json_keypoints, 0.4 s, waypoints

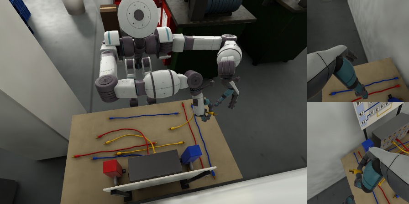R 721 334 318, 14 75 -64, 72 -53 -46, 1, tips 23 42 133, 27 71 135, 9 55 79. L 662 472 281, 48 -37 -79, 0 -91 42, 119, tips 21 14 152, 30 -130 154, 6 -130 154. Base. Camera 1072 -98 1069, -54 13 -83, 19 98 3
{"right": {"points": [704.0, 243.4, 395.4, 713.4, 339.3, 323.3, 728.4, 328.4, 313.7], "thumb": [23.0, 41.7, 132.8], "index": [27.0, 70.9, 135.1], "middle": [8.8, 55.1, 79.4]}, "left": {"points": [604.0, 516.2, 376.1, 661.6, 408.8, 309.9, 661.9, 534.9, 251.5], "thumb": [20.9, 13.7, 151.7], "index": [29.9, -129.7, 153.6], "middle": [5.8, -130.2, 154.5]}, "base": [0.0, 0.0, 0.000]}

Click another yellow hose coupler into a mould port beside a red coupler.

{"right": {"points": [691.4, 119.6, 342.3, 724.3, 202.6, 261.4, 734.5, 187.7, 252.8], "thumb": [27.1, 60.9, 123.4], "index": [31.1, 52.9, 124.6], "middle": [8.8, 55.1, 79.3]}, "left": {"points": [603.7, 516.7, 376.0, 661.3, 409.3, 309.7, 661.6, 535.5, 251.4], "thumb": [20.9, 13.7, 152.3]}, "base": [-0.1, 0.0, 0.000]}
